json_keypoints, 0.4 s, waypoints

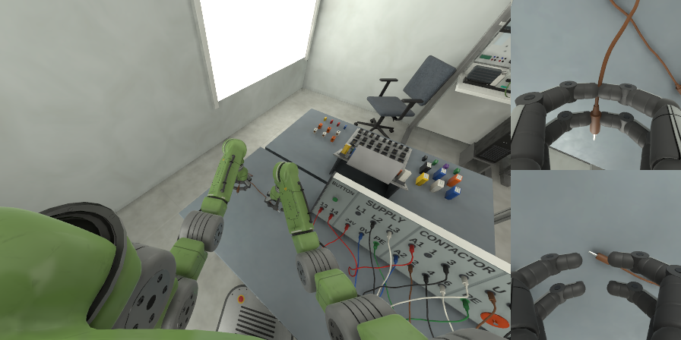R 510 9 927, 0 -1 -100, 12 99 -1, 25, tips 18 -21 130, 18 20 130, -18 20 130, -18 -20 131. L 546 215 963, 0 0 -100, 13 -99 0, 0, tips 18 8 129, 18 -5 128, -18 -11 130, -18 12 130. Base. Head 14 50. Camera 109 20 1660, 62 16 -77, 25 -97 0
{"right": {"points": [509.8, 9.6, 1047.0, 507.2, -13.4, 927.1, 512.5, 31.2, 926.8], "thumb": [18.2, -20.8, 130.2], "index": [18.4, 20.1, 130.5], "middle": [-18.4, 19.9, 130.5], "ring": [-18.4, -20.1, 130.6]}, "left": {"points": [545.8, 215.0, 1083.4, 547.2, 205.0, 963.4, 544.5, 224.8, 963.4], "thumb": [18.0, 7.6, 128.7], "index": [18.4, -4.5, 128.4], "middle": [-18.4, -11.2, 129.9], "ring": [-18.4, 11.5, 129.7]}, "base": [0.0, 0.0, 0.000], "head": [0.252, 0.875]}

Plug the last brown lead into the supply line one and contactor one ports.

{"right": {"points": [516.5, 14.8, 1039.7, 528.1, -5.5, 919.8, 505.3, 33.5, 919.6], "thumb": [18.2, -21.7, 130.8], "index": [18.4, 20.4, 130.6], "middle": [-18.4, 20.3, 130.6], "ring": [-18.4, -20.5, 130.8]}, "left": {"points": [545.9, 214.8, 1083.3, 547.2, 204.8, 963.3, 544.5, 224.6, 963.3], "thumb": [18.1, 1.5, 124.8], "index": [18.4, 5.8, 121.7], "middle": [-18.4, 3.2, 121.9], "ring": [-18.4, -2.9, 121.7]}}
